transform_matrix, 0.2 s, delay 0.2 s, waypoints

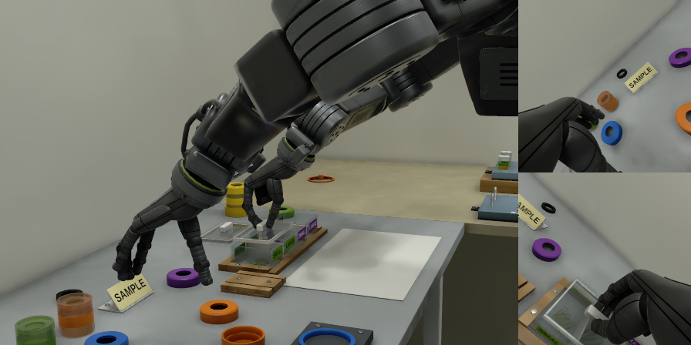R 466 -60 67, 1 2 -100, 100 -1 1, 7, tips 13 29 104, 20 49 105, 6 49 105, -8 35 48, -17 33 44. L 439 301 100, 0 0 -100, -100 0 0, 81, tips 13 10 103, 18 -89 104, 3 -90 105, -11 -90 102, -24 -88 86. Camera 16 1004 385, 39 -90 -20, -92 -39 -3
right matrix: 0.008 1.000 0.008 0.466 1.000 -0.008 0.021 -0.060 0.022 0.008 -1.000 0.067; gripper: 0.007; thumb: 0.013 0.029 0.104; index: 0.020 0.049 0.105; middle: 0.006 0.049 0.105; ring: -0.008 0.035 0.048; little: -0.017 0.033 0.044
left matrix: 0.000 -1.000 -0.002 0.439 -1.000 0.000 -0.001 0.301 0.001 0.002 -1.000 0.100; gripper: 0.081; thumb: 0.013 0.010 0.103; index: 0.018 -0.089 0.104; middle: 0.003 -0.090 0.105; ring: -0.011 -0.090 0.102; little: -0.024 -0.088 0.086

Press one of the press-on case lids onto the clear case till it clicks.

right matrix: 0.002 1.000 0.007 0.465 1.000 -0.002 0.019 -0.059 0.019 0.007 -1.000 0.062; gripper: 0.000; thumb: 0.015 0.044 0.099; index: 0.018 0.043 0.103; middle: 0.005 0.042 0.102; ring: -0.008 0.034 0.048; little: -0.017 0.033 0.045
left matrix: 0.001 -1.000 -0.001 0.439 -1.000 -0.001 0.000 0.301 0.000 0.001 -1.000 0.100
